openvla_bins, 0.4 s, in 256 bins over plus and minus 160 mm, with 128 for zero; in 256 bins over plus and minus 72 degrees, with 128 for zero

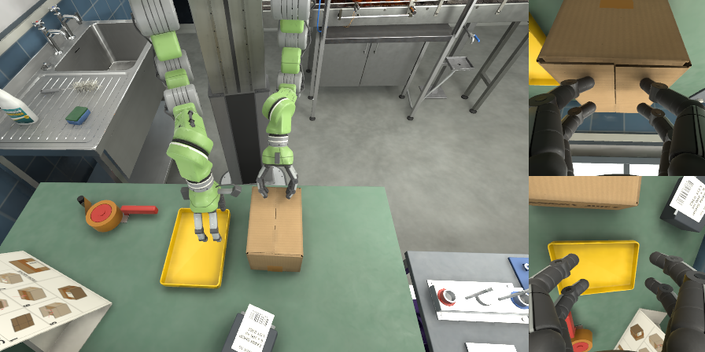R -137 127 725, 6 73 68, 0 68 -73, 85, tips 19 -53 147, 18 47 147, -18 45 147, -18 -46 147. L 40 50 840, -1 96 29, 100 3 -8, 54, tips 18 35 147, 18 -35 146, -18 -35 147, -18 35 147. Base. Camera 897, -5 -58 -82

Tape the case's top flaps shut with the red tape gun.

38 138 158 134 125 130 117 128 137 128 128 122 128 128 123 128 128 133 128 127 133 127 154 128 126 133 129 129 127 128 128 128 128 128 128 128 128 128 128 128 128
